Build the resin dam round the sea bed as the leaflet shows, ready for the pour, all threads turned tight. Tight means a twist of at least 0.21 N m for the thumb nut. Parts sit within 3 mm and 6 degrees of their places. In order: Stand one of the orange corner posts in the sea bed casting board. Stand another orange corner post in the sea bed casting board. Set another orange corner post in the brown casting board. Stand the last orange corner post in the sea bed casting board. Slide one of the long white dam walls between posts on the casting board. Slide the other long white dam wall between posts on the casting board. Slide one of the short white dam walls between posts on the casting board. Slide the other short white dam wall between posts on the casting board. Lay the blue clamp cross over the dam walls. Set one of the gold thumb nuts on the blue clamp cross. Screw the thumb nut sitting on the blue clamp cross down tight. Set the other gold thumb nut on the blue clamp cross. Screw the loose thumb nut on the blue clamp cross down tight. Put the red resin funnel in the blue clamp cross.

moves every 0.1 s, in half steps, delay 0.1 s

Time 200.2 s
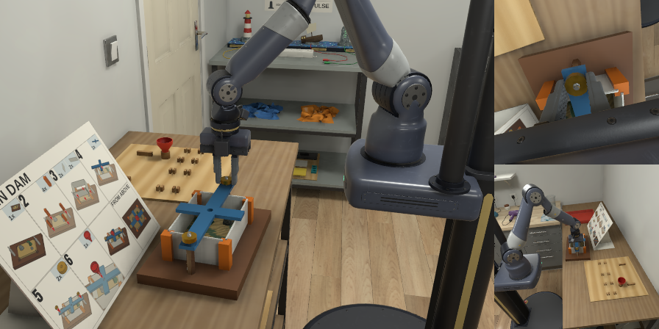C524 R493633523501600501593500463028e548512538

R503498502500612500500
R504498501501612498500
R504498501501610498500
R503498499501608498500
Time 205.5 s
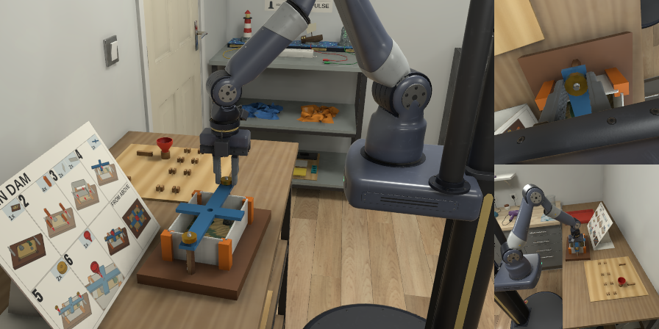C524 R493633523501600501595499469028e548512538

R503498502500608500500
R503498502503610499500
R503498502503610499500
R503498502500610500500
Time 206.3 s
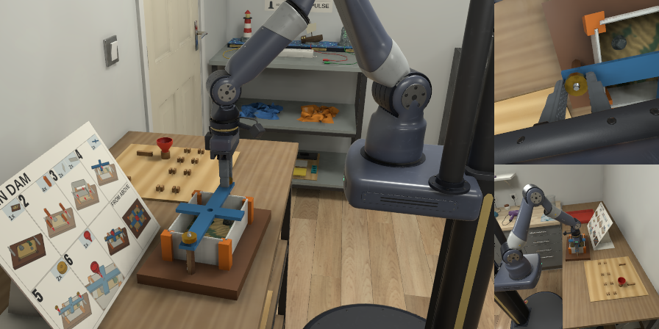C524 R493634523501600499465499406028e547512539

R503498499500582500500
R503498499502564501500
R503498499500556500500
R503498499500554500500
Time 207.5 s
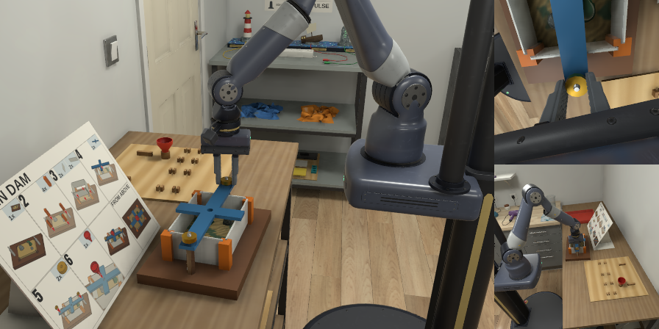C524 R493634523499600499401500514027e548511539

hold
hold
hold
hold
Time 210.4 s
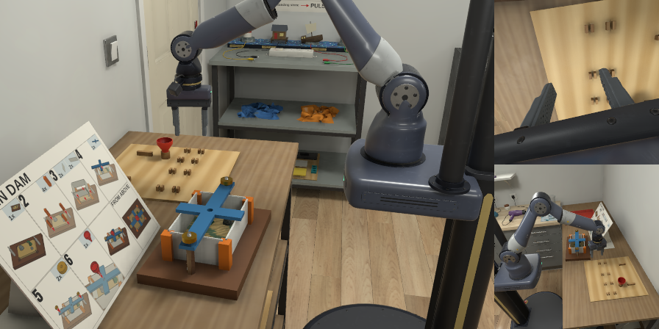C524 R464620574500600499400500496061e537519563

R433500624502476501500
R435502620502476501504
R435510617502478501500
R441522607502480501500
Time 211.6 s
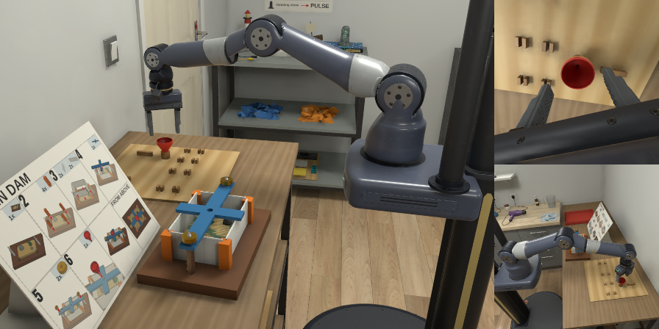C524 R442637613500600499405500470069e519557584

R501500498500500500497
R501508498
R501518498502500501497
R501528498
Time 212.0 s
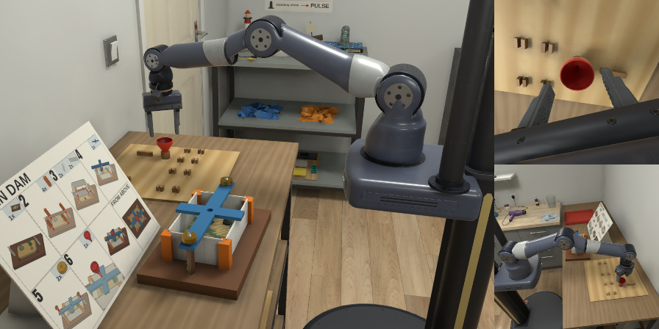C524 R442639612500600500405500470065e519558584

R499534497
R501530498
R500518500
R502508501
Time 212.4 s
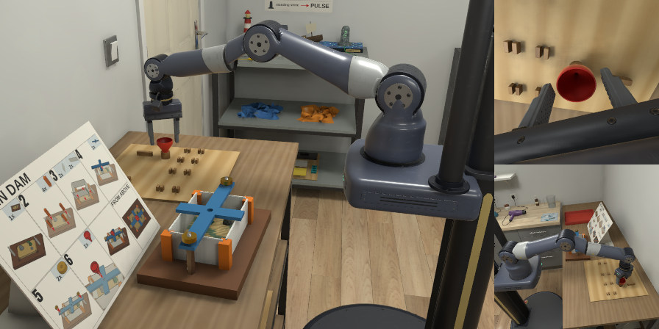C524 R442645612499600500405499470065e518561584

hold
hold
R503498499499500502460
R503498499499500502460
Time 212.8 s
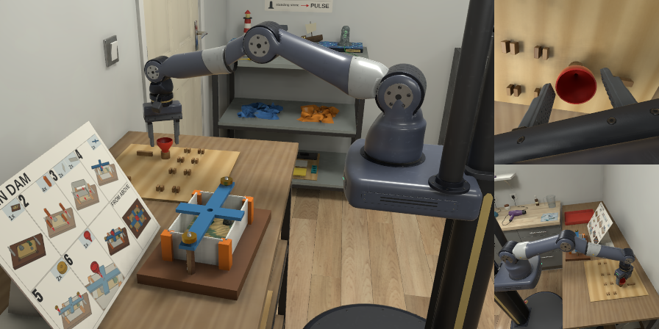C524 R442646612499600500405499470064e518561584

R503498499500500500460
R500498500500500500460
R500500500500500500490
R503500499500500500490
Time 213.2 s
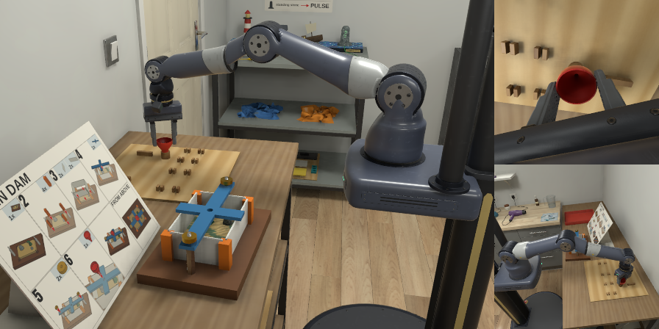C524 R442646612499600500405499470049e518561584

R503500499500500500490
hold
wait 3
R503482499
R503460499
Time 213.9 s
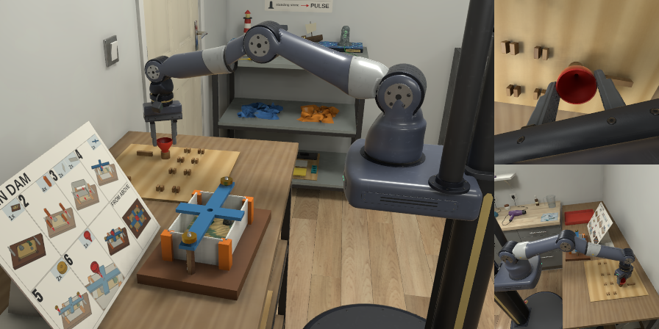C524 R442646612499600500405499470049e518561584

R503430499
R504410493
R511402476
R517406456
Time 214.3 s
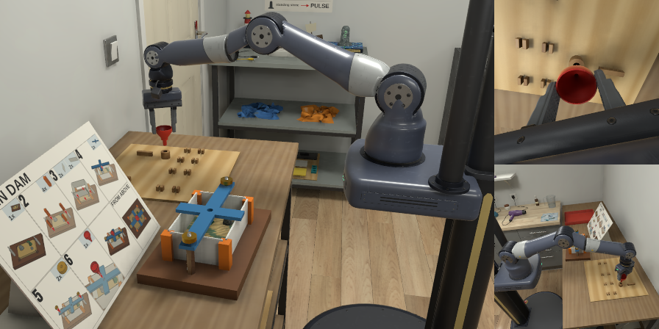C524 R442630611499600500405499470049e521550582

R527424429
R535448406
R542470389
R545488381
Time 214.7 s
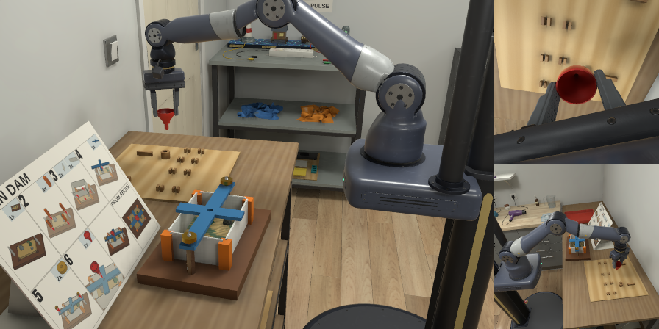C524 R448616594499600500405499470049e529531571

R547496378
R547498378501502498500
R546498379
R546498379
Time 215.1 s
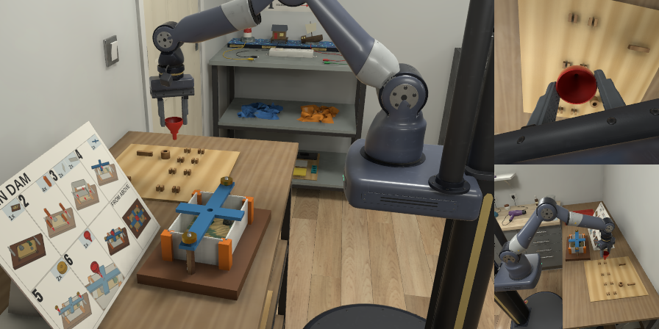C524 R458615568499600501404499471049e536520558

R547498378
R547498378
R546498379
R545498381
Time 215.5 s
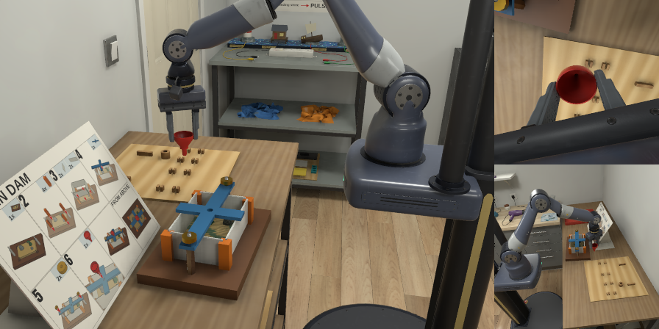C524 R468615541499600501404499471049e543514546

R546498379
R546498379498502499500
R545498381
R544500383
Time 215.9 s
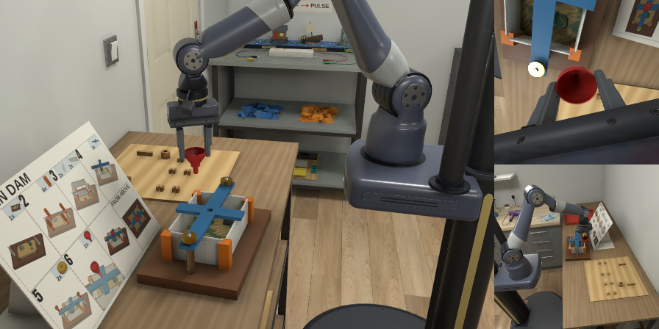C524 R478615514499600500404500472049e548512535

R540506392
R535512410
R521522447
R509526482
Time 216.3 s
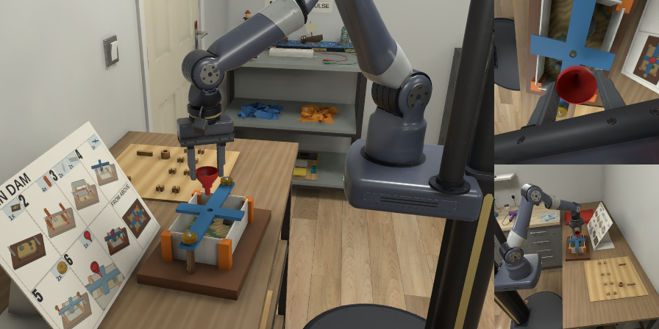C524 R486617493499600500404500472049e549514526

R502518501
R501506503500500500500
hold
hold
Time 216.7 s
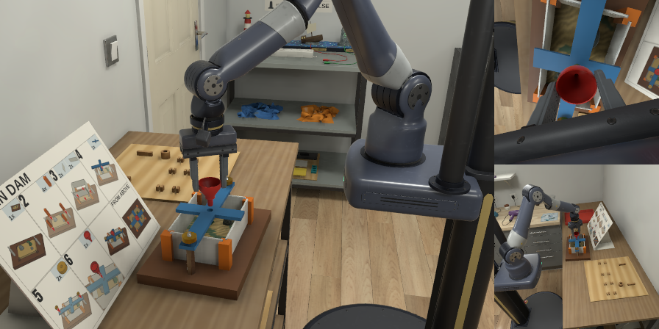C524 R486621492500600500404500472049e548515525

hold
R501502503499500502500
R501506503
R502508501499500502500
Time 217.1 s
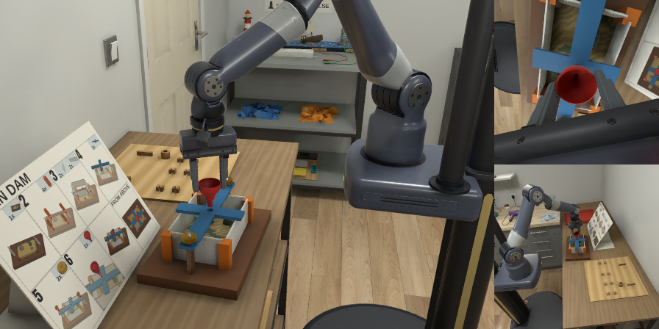C524 R486622492499600500404499472049e548515525

R502510501
R502510501
R502510501
R502508501
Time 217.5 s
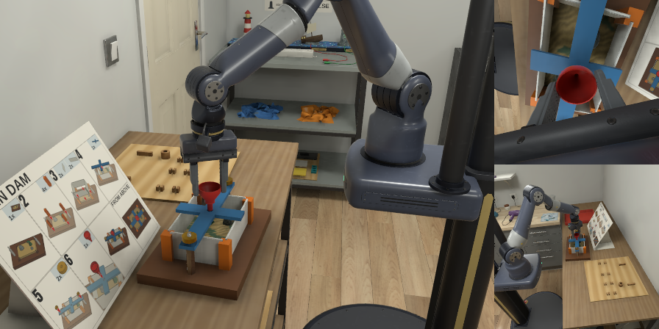C524 R486624492499600500404499472049e547516525

R502508501
R501508503
R501510503
R502508501
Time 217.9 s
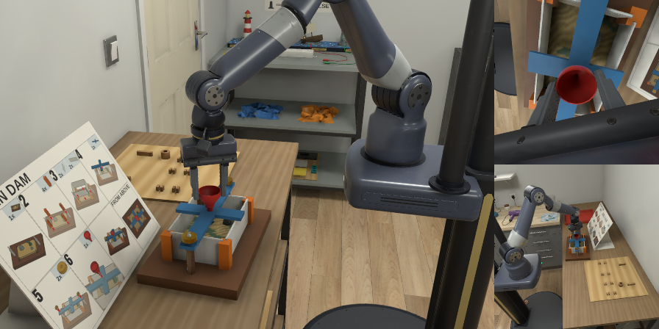C524 R486627492499600499404499472049e546517524

R502508501
R503508502
R503508502500500500513
R502506501
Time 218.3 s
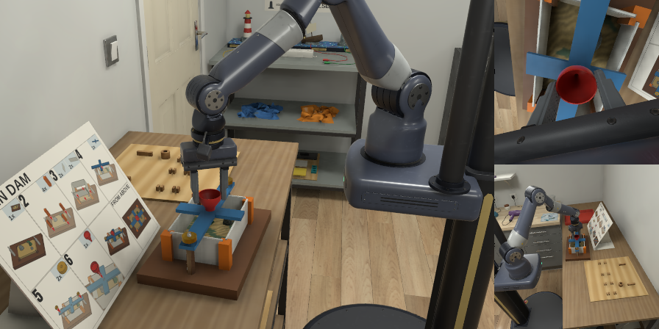C524 R486628492499600500404499472049e546517524

hold
hold
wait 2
R502482501500500500503
R503464502500500500510
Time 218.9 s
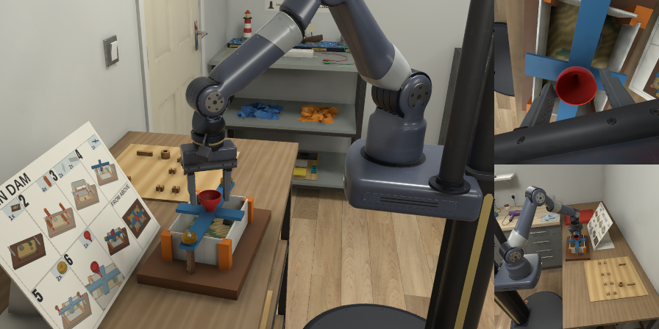C524 R486628492499600500404499472065e546517524

R505442503
R510428507499500502508
R526426515
R542432523500500500507
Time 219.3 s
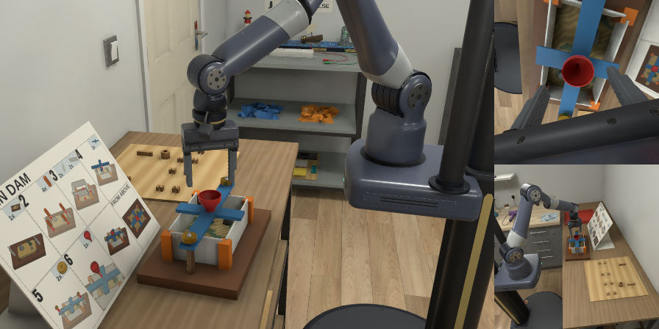C524 R488614493498600499404498472080e553511528

R555446529
R562458533501500498503
R550474526
R532484516
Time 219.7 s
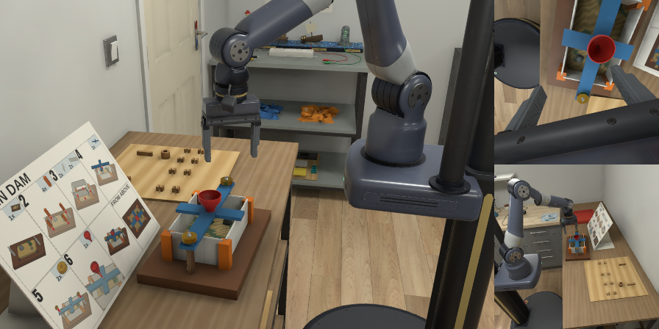C524 R499605499498600499404498472090e565503534

R516492508
hold
hold
R501500503
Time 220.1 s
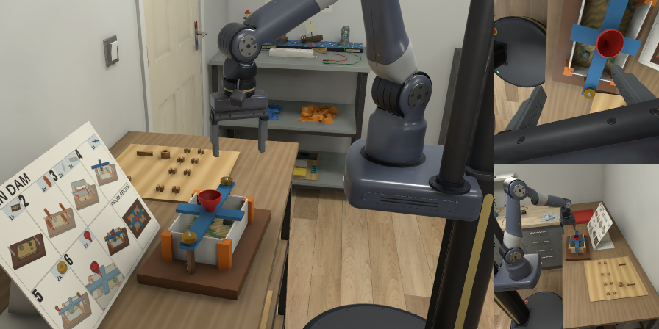C524 R501604500499600500404499472090e566502535

hold
hold
hold
hold
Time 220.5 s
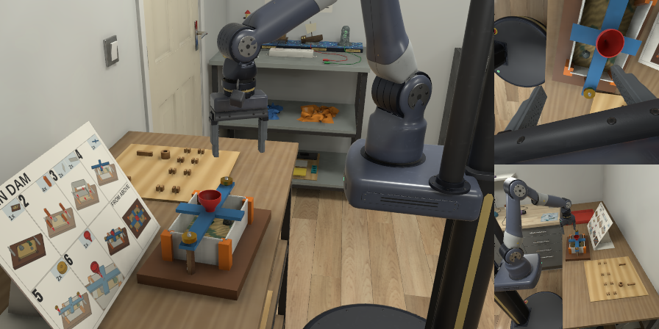C524 R501604500499600500404499472090e566502535

hold
hold
hold
hold
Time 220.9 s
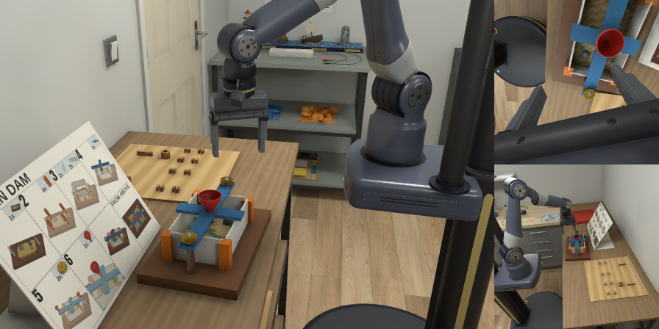C524 R501604500499600500404499472090e566502535

done
